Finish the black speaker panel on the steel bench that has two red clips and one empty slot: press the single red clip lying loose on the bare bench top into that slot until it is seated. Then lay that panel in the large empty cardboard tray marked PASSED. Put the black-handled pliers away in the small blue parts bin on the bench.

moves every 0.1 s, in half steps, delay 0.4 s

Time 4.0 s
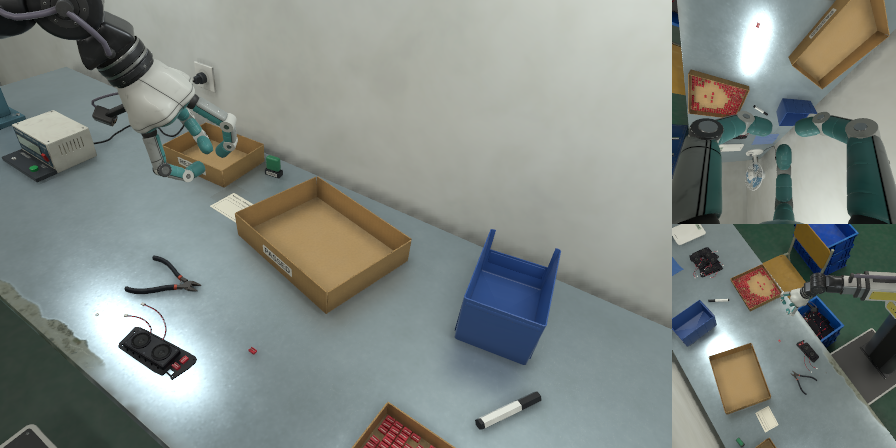C539 R459588394547587515554458572028t500478633i519511633m481511633e407535377

R493498492512520502500
R495498493508516502500
R496500495504508500500
R498500499
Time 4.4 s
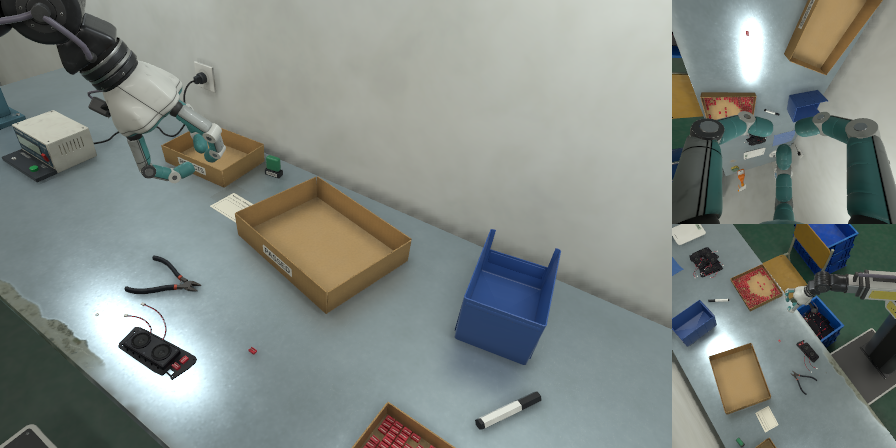C539 R457587391550585516570450551028t500478633i519511633m481511633e403535374

R500500500500500500500
hold
hold
R500504500
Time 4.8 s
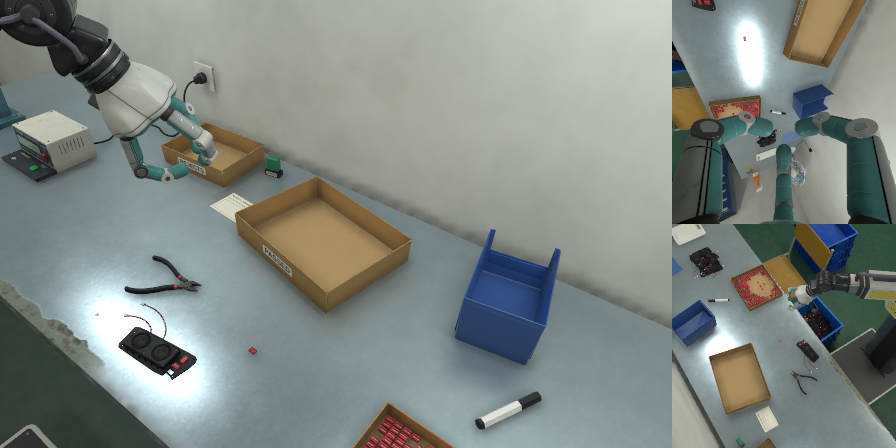C539 R456587390550585516574448542028t500478633i519511633m481511633e401535373

R500510500e500510500
R502518501e500518500
R500524500e500526500
R500532500e500532500
R500540500e500538500
R500546500e502544501
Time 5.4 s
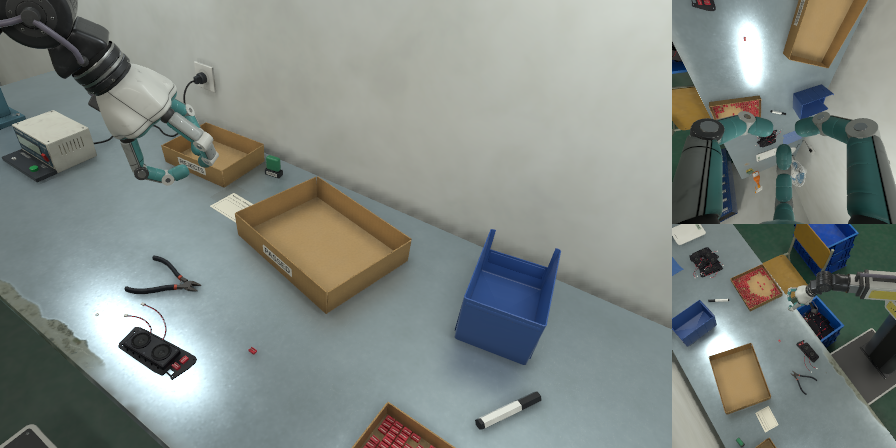C539 R456588390550585516574448542028t500478633i519511633m481511633e401536373

R500552500e504546502
R500558500e507544504
R500556500e505544503
R500554500e502544501
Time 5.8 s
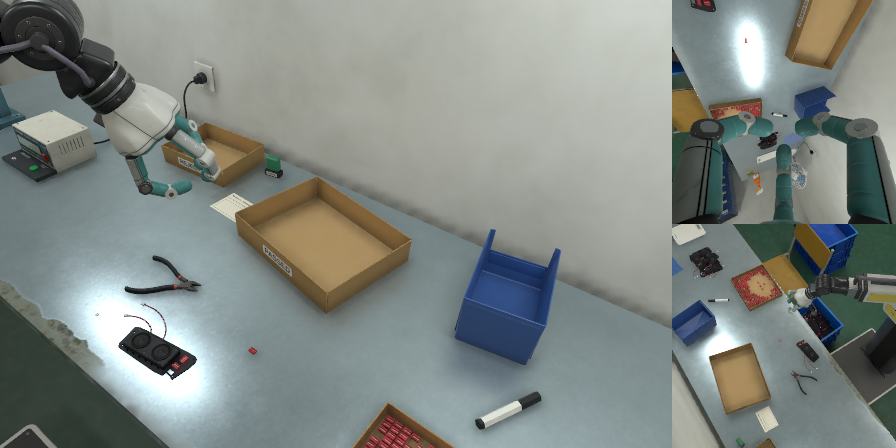C539 R456593390550585516574448542028t500478633i519511633m481511633e402542373

R499554502e502544501
R500552500e502544501
R500554500e502544501
R500554500e502544501
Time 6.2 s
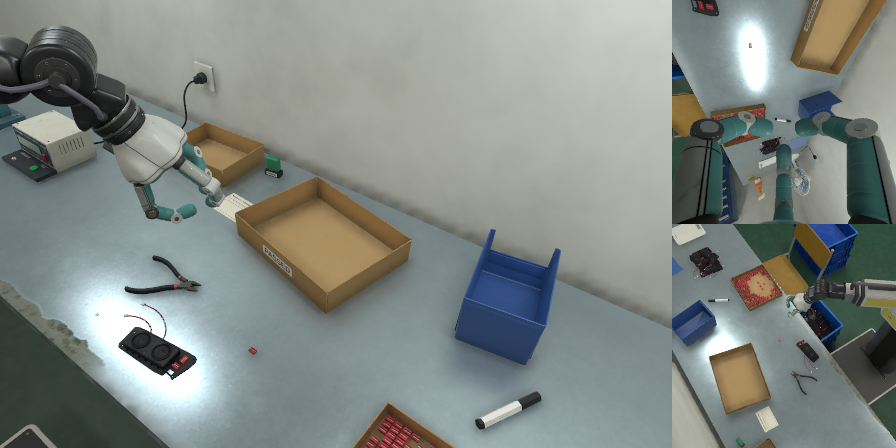C539 R456605390549586516575449542028t500478633i519511633m481511633e402552373

R500554500e502544501
R500554500e502544501
R500554500e502544501
R500554500e502544501
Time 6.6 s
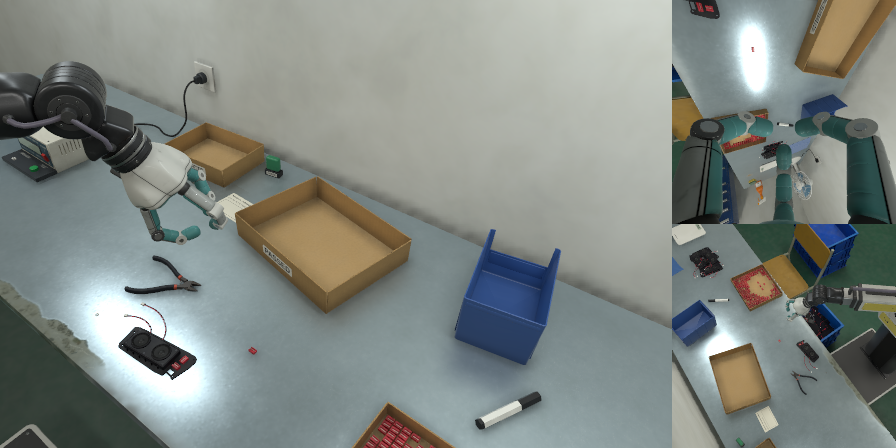C539 R456615390549586516575449542028t500478633i519511633m481511633e402562373

R500552500e500544500
R500552500e500544500
R500554500e500544500
R500554500e502544501
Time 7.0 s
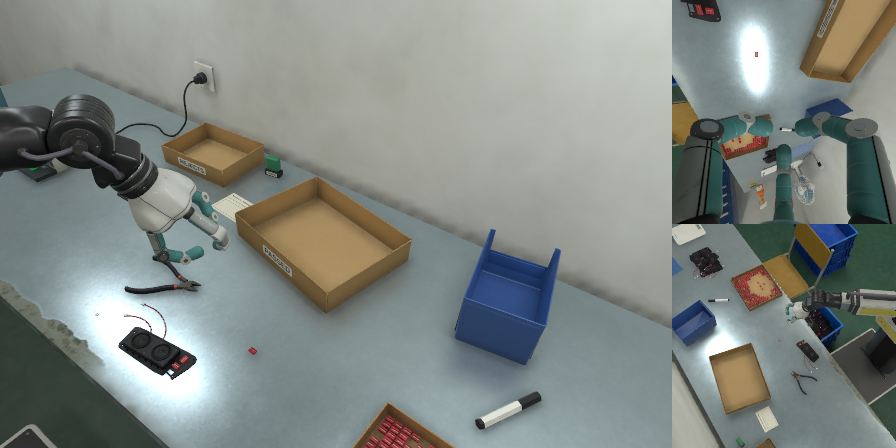C539 R456625390549586516575450542028t500478633i519511633m481511633e402572373

R500554500e502544501
R500554500e500544500
R500552500e500544500
R500552500e500544500
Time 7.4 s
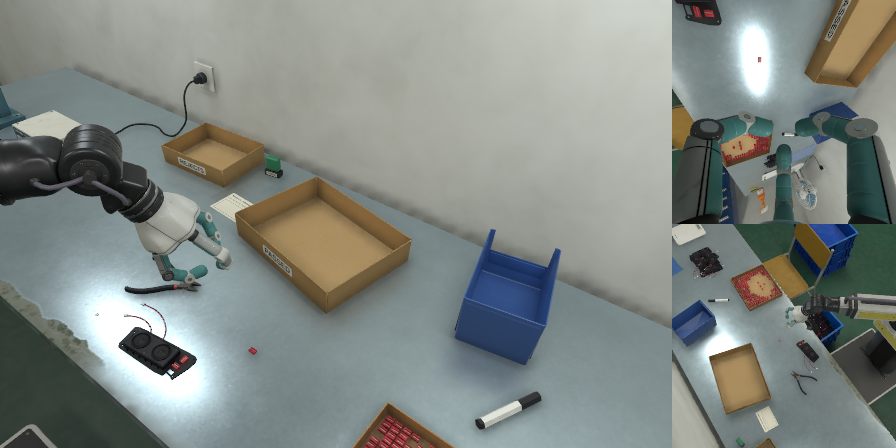C539 R456635390549586516575449542028t500478633i519511633m481511633e402582373

R500554500e502544501
R500552500e500544500
R500552500e500544500
R500554500e502544501
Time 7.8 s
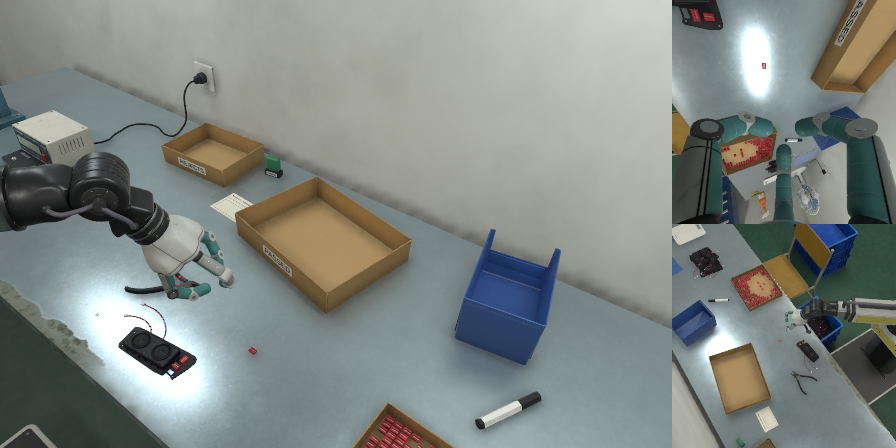C539 R456645390549586516575449542028t500478633i519511633m481511633e402592373

R500554500e502544501
R500552500e500544500
R500552500e500544500
R500552500e500544500
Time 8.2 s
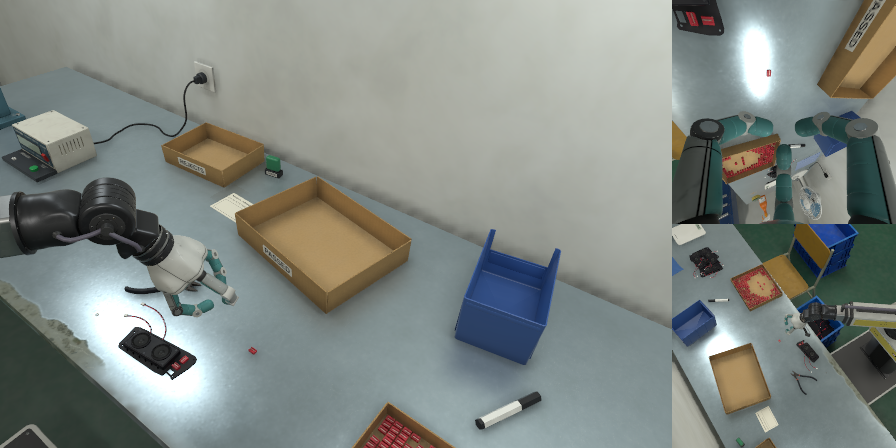C539 R456655390549586516575449542028t500478633i519511633m481511633e402602373

R500550500e500544500
R500544500e496544498
R500536500e495540497
R500526500e496528498
